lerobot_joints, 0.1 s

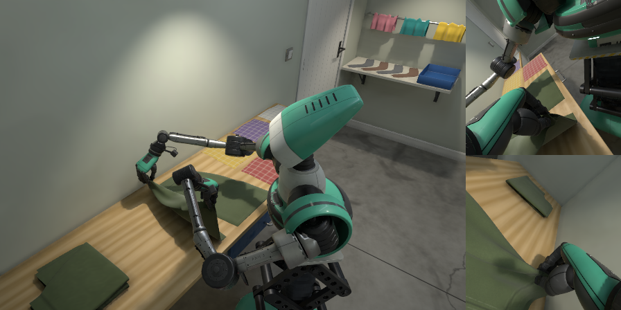R joints 51 48 -28 69 75 -72 -44, 602 -373 966, 6 -7 -100, 73 68 0, 1, tips 16 34 125, 22 50 126, 4 50 127, -12 47 122, -28 49 109. L joints 70 12 -60 98 99 -93 -47, 325 -96 1062, -1 1 -100, 65 76 0, 0, tips 16 -41 125, 21 -55 127, 1 -51 125, -13 -47 122, -28 -49 109. Torso joints 303. Base. Camera 328 860 1924, -7 -83 -56, -100 8 1
{"right_j1.pos": 51.1, "right_j2.pos": 47.9, "right_j3.pos": -28.0, "right_j4.pos": 69.5, "right_j5.pos": 74.8, "right_j6.pos": -72.0, "right_j7.pos": -43.6, "right_grip.pos": 1, "right_thumb_x.pos": 16.3, "right_thumb_y.pos": 34.4, "right_thumb_z.pos": 124.8, "right_index_x.pos": 21.8, "right_index_y.pos": 50.1, "right_index_z.pos": 125.6, "right_middle_x.pos": 3.6, "right_middle_y.pos": 49.8, "right_middle_z.pos": 126.6, "right_ring_x.pos": -12.5, "right_ring_y.pos": 47.1, "right_ring_z.pos": 122.1, "right_little_x.pos": -27.6, "right_little_y.pos": 49.3, "right_little_z.pos": 109.2, "left_j1.pos": 70.5, "left_j2.pos": 11.8, "left_j3.pos": -60.2, "left_j4.pos": 98.1, "left_j5.pos": 98.5, "left_j6.pos": -92.7, "left_j7.pos": -47.3, "left_grip.pos": 0, "left_thumb_x.pos": 16.2, "left_thumb_y.pos": -40.6, "left_thumb_z.pos": 124.9, "left_index_x.pos": 21.4, "left_index_y.pos": -54.7, "left_index_z.pos": 126.9, "left_middle_x.pos": 1.2, "left_middle_y.pos": -51.4, "left_middle_z.pos": 125.3, "left_ring_x.pos": -12.7, "left_ring_y.pos": -47.0, "left_ring_z.pos": 121.7, "left_little_x.pos": -27.5, "left_little_y.pos": -48.8, "left_little_z.pos": 109.3, "t1.pos": 303.4, "forward.pos": 0.0, "left.pos": 0.0, "turn_left.pos": 0.0}

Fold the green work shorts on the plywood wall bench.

{"right_j1.pos": 50.7, "right_j2.pos": 48.3, "right_j3.pos": -27.7, "right_j4.pos": 69.9, "right_j5.pos": 75.1, "right_j6.pos": -71.9, "right_j7.pos": -43.7, "right_grip.pos": 0, "right_thumb_x.pos": 20.7, "right_thumb_y.pos": 75.7, "right_thumb_z.pos": 102.3, "right_index_x.pos": 17.7, "right_index_y.pos": 25.2, "right_index_z.pos": 112.9, "right_middle_x.pos": 5.5, "right_middle_y.pos": 35.7, "right_middle_z.pos": 118.5, "right_ring_x.pos": -12.4, "right_ring_y.pos": 47.1, "right_ring_z.pos": 121.5, "right_little_x.pos": -27.5, "right_little_y.pos": 49.6, "right_little_z.pos": 109.2, "left_j1.pos": 70.6, "left_j2.pos": 11.5, "left_j3.pos": -60.3, "left_j4.pos": 98.3, "left_j5.pos": 98.4, "left_j6.pos": -92.6, "left_j7.pos": -46.8, "left_grip.pos": 0, "left_thumb_x.pos": 21.0, "left_thumb_y.pos": -82.0, "left_thumb_z.pos": 101.1, "left_index_x.pos": 18.9, "left_index_y.pos": -27.0, "left_index_z.pos": 113.7, "left_middle_x.pos": 4.7, "left_middle_y.pos": -40.0, "left_middle_z.pos": 118.9, "left_ring_x.pos": -12.5, "left_ring_y.pos": -47.1, "left_ring_z.pos": 121.8, "left_little_x.pos": -27.7, "left_little_y.pos": -49.0, "left_little_z.pos": 109.3, "t1.pos": 303.5, "forward.pos": -4.3, "left.pos": -4.3, "turn_left.pos": 0.1}
